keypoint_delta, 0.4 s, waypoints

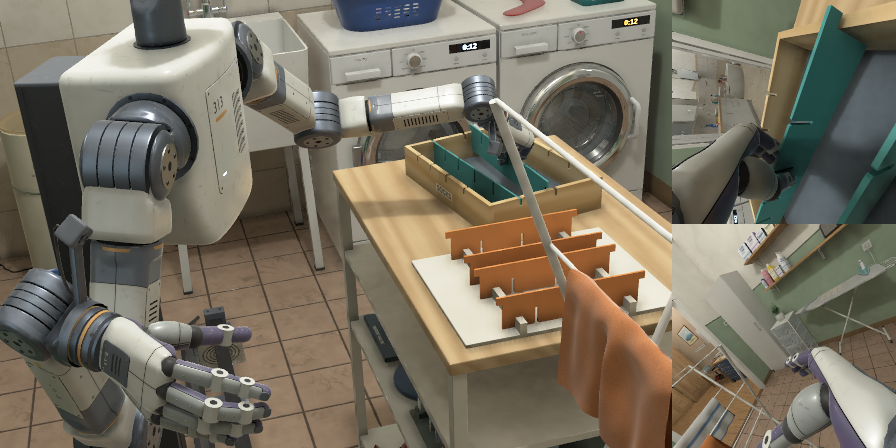R -123 502 736, 94 27 20, 22 -4 -97, 96, tips 15 -12 123, 21 106 124, 4 106 125, -13 107 122, -28 104 102. L 303 785 1852, -17 82 54, -98 -11 -15, 0, tips 15 -40 125, 21 -55 125, 4 -53 125, -12 -50 122, -27 -51 109. Base. Camera 851, -3 44 90, 100 8 0

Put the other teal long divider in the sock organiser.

R500500500 L505501501486498495494499501t499487496i499507497m501502499r500503499l500500500 B500500500
